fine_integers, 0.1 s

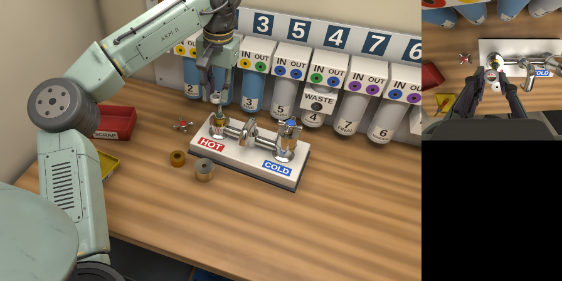R 776 10 175, 0 0 -100, -11 -99 0, 29. Camera 154 -194 689, 65 23 -72, 34 -94 1
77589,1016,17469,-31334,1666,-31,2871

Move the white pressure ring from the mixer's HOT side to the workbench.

76105,4432,17069,-31327,1801,-31,0
